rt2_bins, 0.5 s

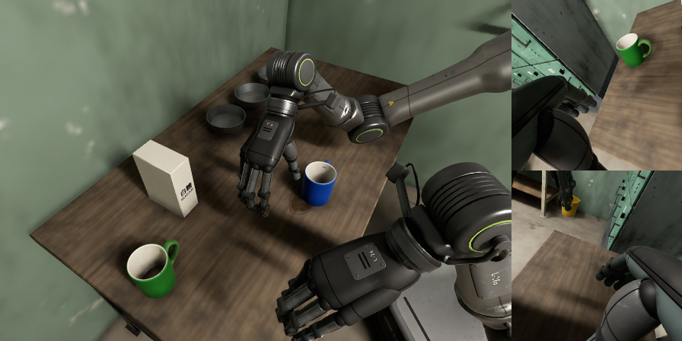R 711 -197 149, -15 19 -97, 79 61 0, 108, tips 18 -8 148, 25 118 149, 4 118 149, -15 119 145, -33 118 125. L 707 46 180, 0 0 -100, -100 0 0, 114, tips 18 13 147, 25 -124 148, 5 -124 149, -15 -125 145, -33 -123 122. Camera 858 195 657, -16 -66 -73, -97 23 0

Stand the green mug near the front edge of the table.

0 182 149 128 149 143 63 14 128 128 128 128 128 128 128 128 128 128 128 128 128 128 128 128 128 128 128 128 128 0 128 128 128 128 128 128 128 128 128 128 128 128 128 128 128
